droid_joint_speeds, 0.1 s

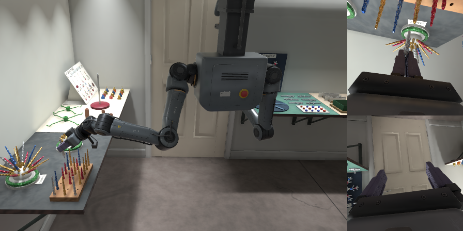R joints -6 4 -9 126 -3 -69 4, 522 -183 912, 77 10 -63, -16 99 -3, 94. L joints -41 11 104 98 -58 -32 61, -98 819 928, 22 76 -62, -97 23 -6, 9. Torso joints 388. Base. Camera -1327 516 1594, 91 -17 -39, -17 -99 3

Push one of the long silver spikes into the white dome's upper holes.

[0.00, 0.00, 0.00, 0.00, 0.00, 0.00, 0.00, 0.00, 0.15, 0.40, -0.32, -0.14, 0.06, -0.27, 0.19, 1.00, 0.000, 0.000, 0.000, 0.00]
